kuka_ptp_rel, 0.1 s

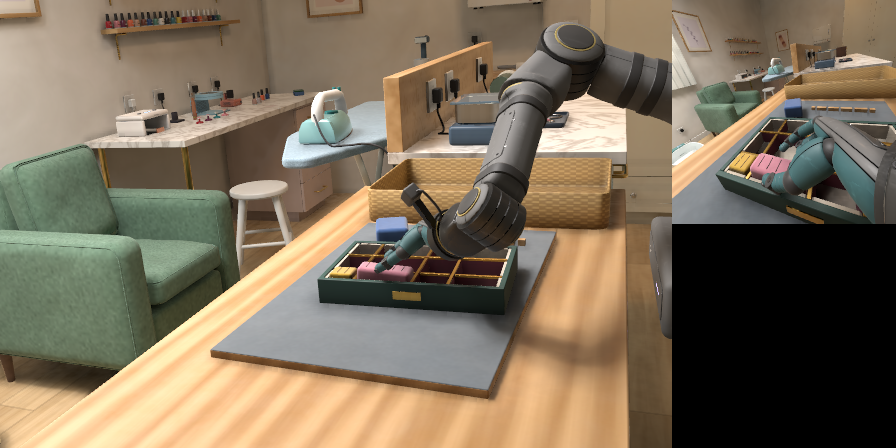R joints 5 65 60 101 65 -101 21, 533 175 72, 81 2 -58, 2 -100 0, 23, tips 13 15 105, 13 64 105, 5 37 56. Torso joints 523. Base. Camera 253 1054 409, 36 -89 -29, -93 -35 -8

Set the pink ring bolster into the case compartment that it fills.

PTP_REL {A1 -0.49, A2 0.21, A3 0.62, A4 -0.61, A5 0.35, A6 0.16, A7 0.47}
GRIP(23.9)
SET_middle({middle_x 0.0, middle_y 0.0, middle_z 1.2})
